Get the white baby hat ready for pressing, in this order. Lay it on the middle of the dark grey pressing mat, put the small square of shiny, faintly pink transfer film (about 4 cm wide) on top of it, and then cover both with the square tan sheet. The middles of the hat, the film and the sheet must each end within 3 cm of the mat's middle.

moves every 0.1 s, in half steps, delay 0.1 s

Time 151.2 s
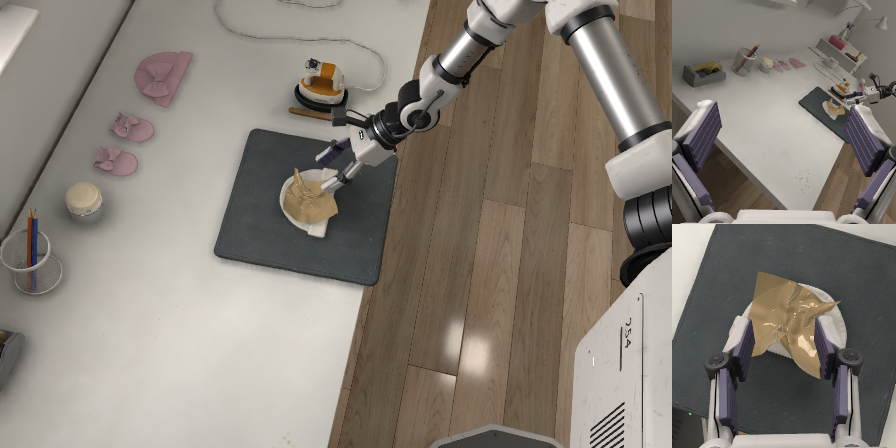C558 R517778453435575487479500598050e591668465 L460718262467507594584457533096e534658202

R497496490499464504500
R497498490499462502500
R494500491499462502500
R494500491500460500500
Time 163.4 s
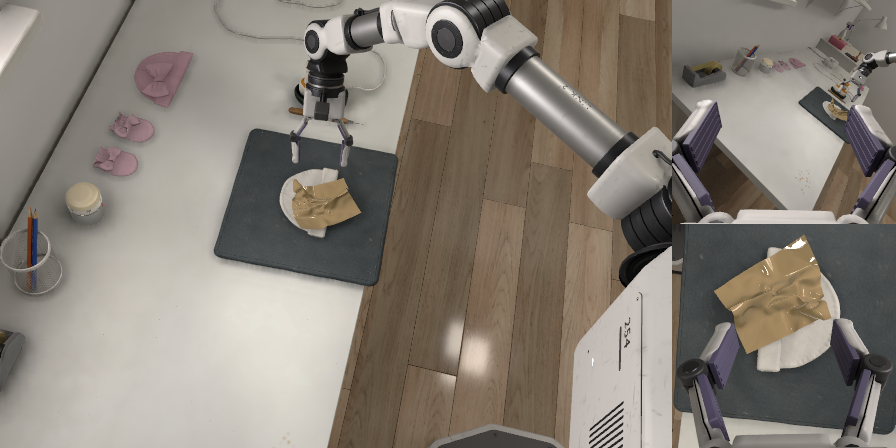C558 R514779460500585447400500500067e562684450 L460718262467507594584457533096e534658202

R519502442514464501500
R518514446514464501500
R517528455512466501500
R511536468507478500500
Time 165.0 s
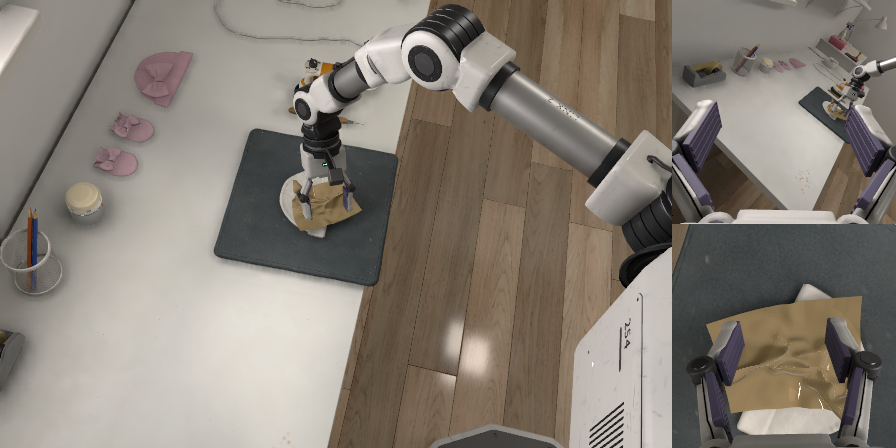C558 R518797445513590459405501470067e553685441 L460718262467507594584457533096e534658202

R501508498
R499504502
R498500503
R494498508
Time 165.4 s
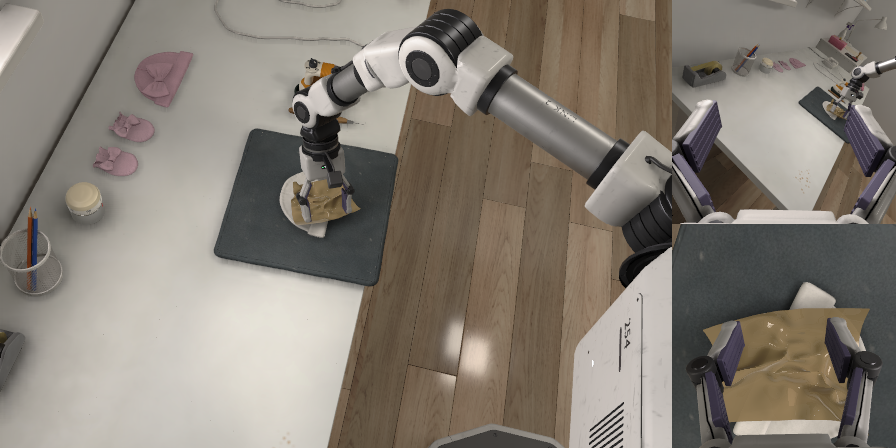C558 R518798445513591460405500469067e553687441 L460718262467507594584457533096e534658202

R491498508
R489498512
R489498512
R487500513
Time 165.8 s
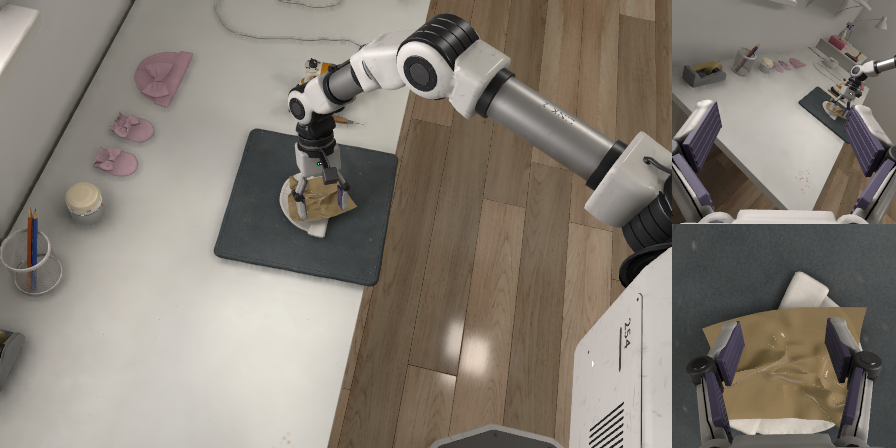C558 R516798447513591460405500469067e552689440 L460718262467507594584457533096e534658202

R489500512
R489500512
R490498510
R491498508
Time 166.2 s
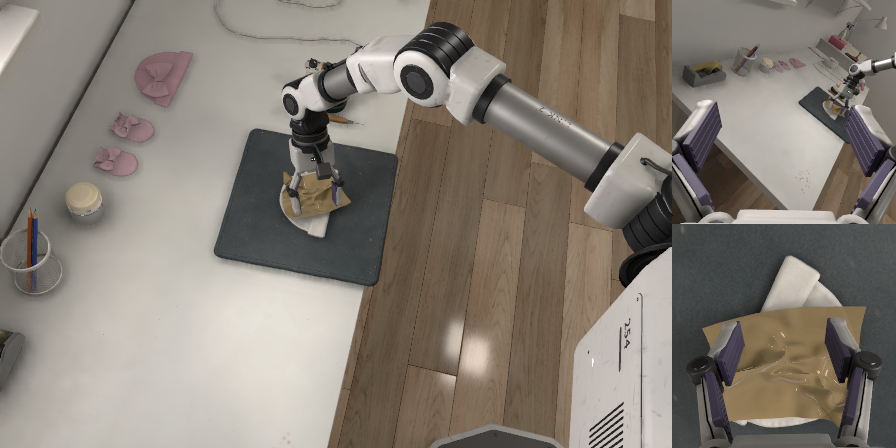C558 R513798450513591460405500469067e551692440 L460718262467507594584457533096e534658202

R495498506
R498500503
hold
R503498500
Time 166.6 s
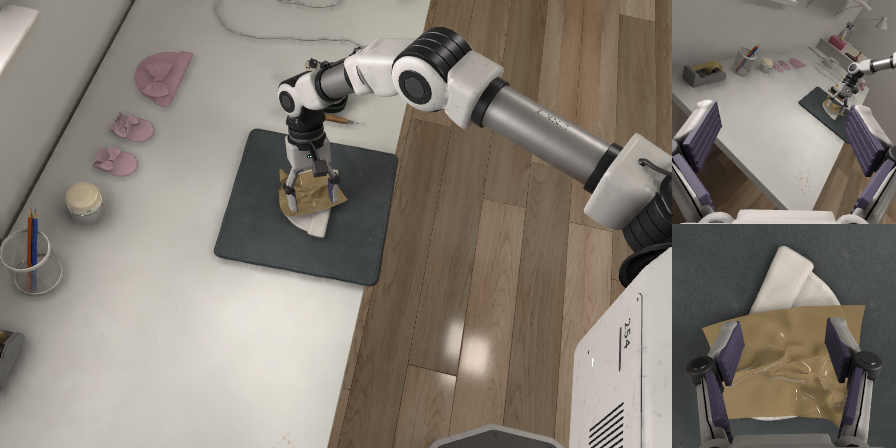C558 R511798451513591460405500469067e551694439 L460718262467507594584457533096e534658202

hold
hold
hold
R502498497
R504500495499500502500
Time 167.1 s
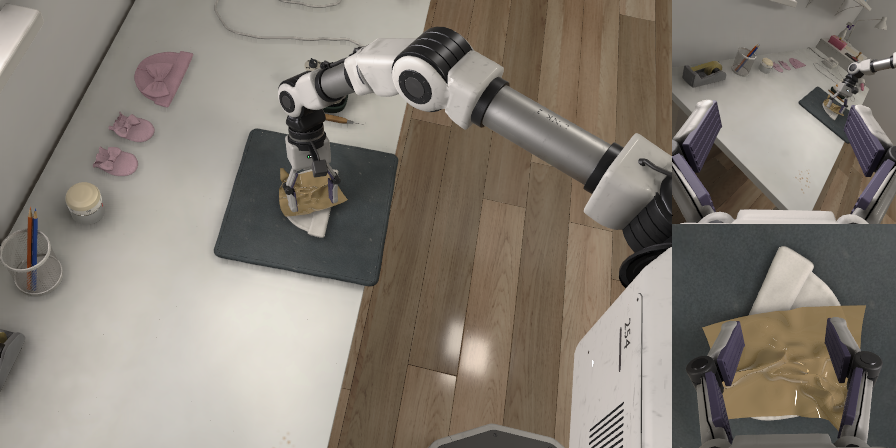C558 R511798451513591460405500469067e551694439 L460718262467507594584457533096e534658202

R503500492
R504500491
R505502494
R504504498
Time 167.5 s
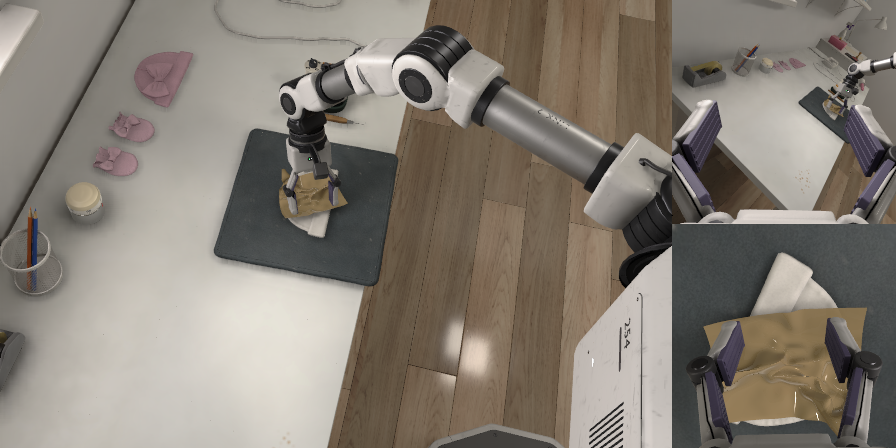C558 R512799449513590459405500469067e551693439 L460718262467507594584457533096e534658202

R503504500
R503504500
hold
hold
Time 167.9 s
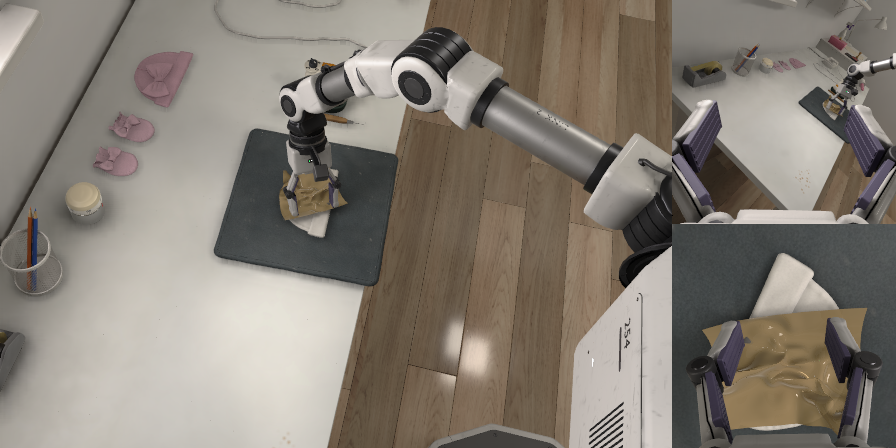C558 R512800449513590459405500469067e551694439 L460718262467507594584457533096e534658202

hold
R503494500
R503490500
R503482500
R503476500
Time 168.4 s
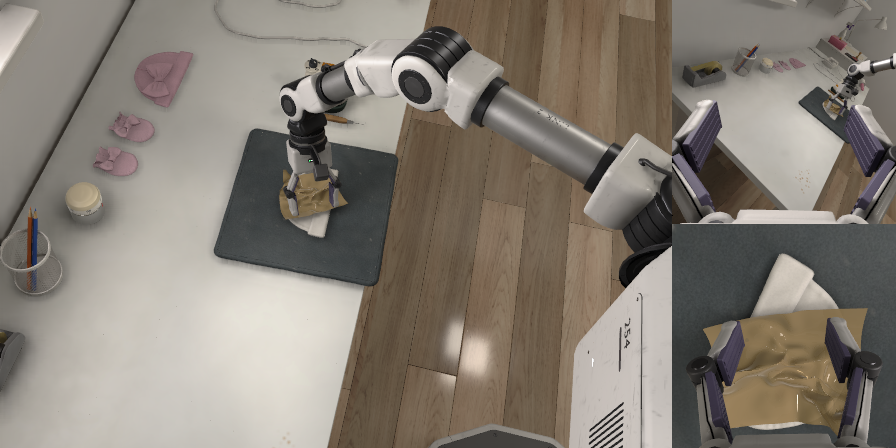C558 R512799449513590459405500469067e551693439 L460718262467507594584457533096e534658202

R500466500
R501460498
R503454500
R504448501500502500500
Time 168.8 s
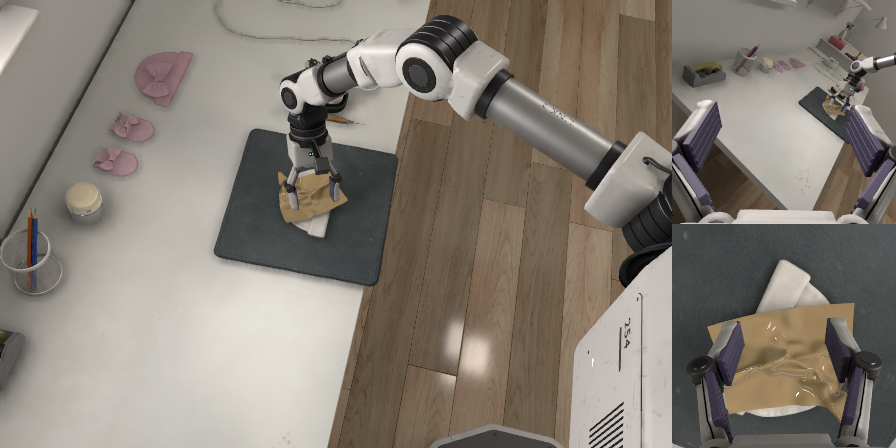C558 R512793449512590459405499470067e552688440 L460718262467507594584457533096e534658202

R505440504498508499500
R508434506496514499500
R513428510494518498500
R516424515493522500500
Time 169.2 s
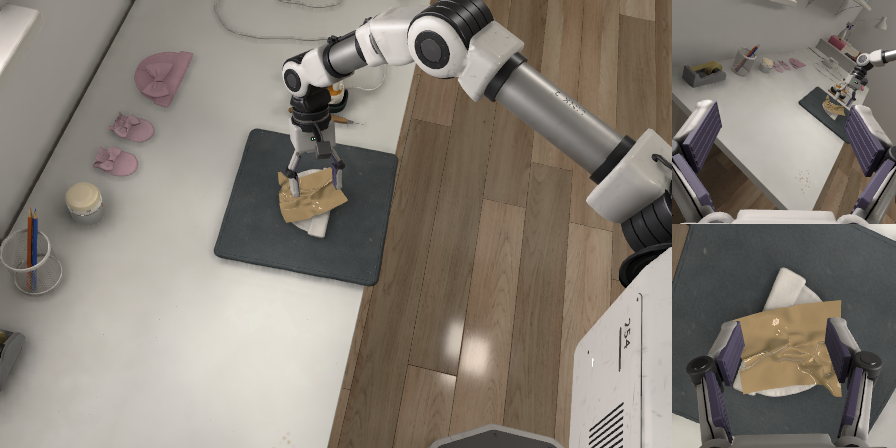C558 R512782450511590458403499474067e555678442 L460718262467507594584457533096e534658202

R518426516491522498500
R518432516491522498500
R516442515494518498500
R513454513497514498500
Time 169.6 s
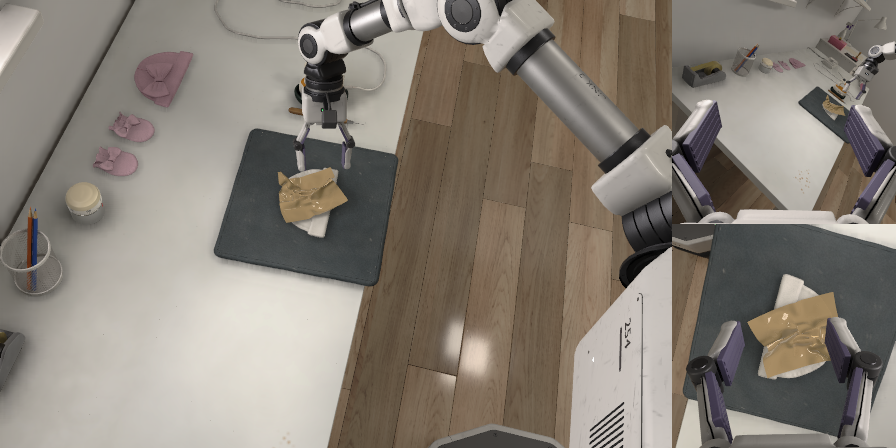C558 R515768453505588452401499489067e564668448 L460718262467507594584457533096e534658202

R508472506498508499500
R504488501
hold
hold
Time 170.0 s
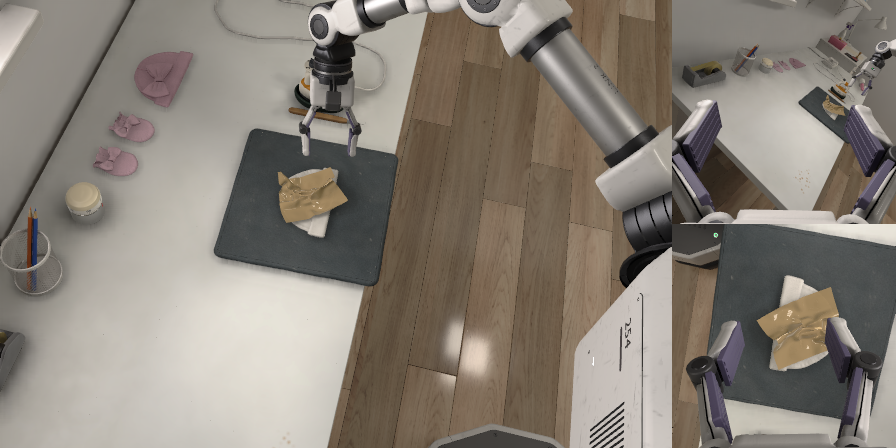C558 R517762454502587451400500496067e569664450 L460718262467507594584457533096e534658202

hold
hold
hold
hold
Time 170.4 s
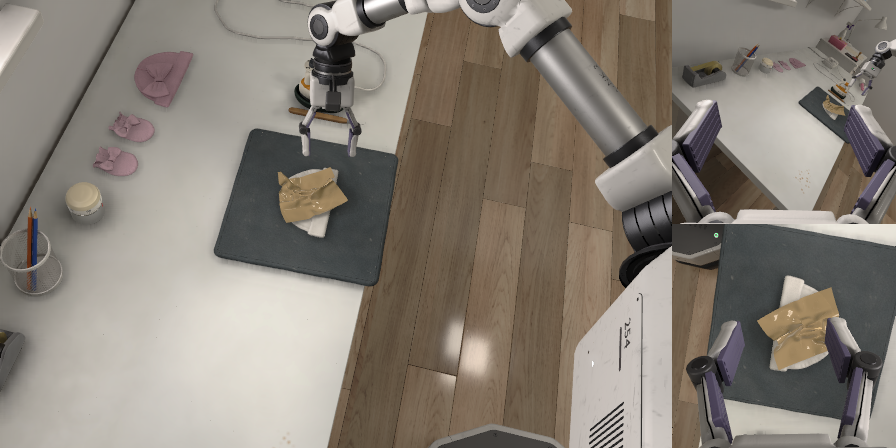C558 R517762454502587451400500496067e569664450 L460718262467507594584457533096e534658202

hold
hold
hold
hold
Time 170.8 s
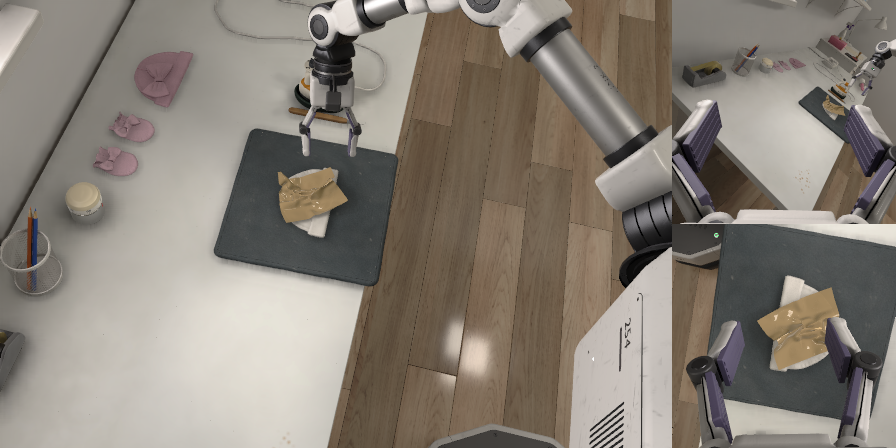C558 R517762454502587451400500495067e569664450 L460718262467507594584457533096e534658202

done
